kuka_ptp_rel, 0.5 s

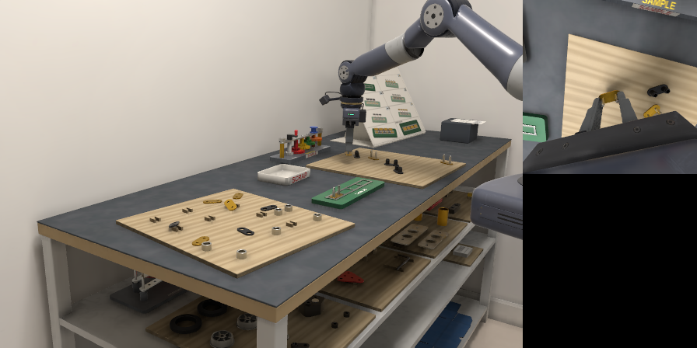R joints 0 65 45 0 68 -46, 686 6 63, 1 0 -100, 73 -69 1, 31. Torso joints 501. Base. Camera -447 1120 381, 79 -55 -25, -57 -82 1

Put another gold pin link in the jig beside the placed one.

PTP_REL {A1 -6.59, A2 -13.24, A3 25.04, A4 3.35, A5 -16.10, A6 12.78}
GRIP(0.0)
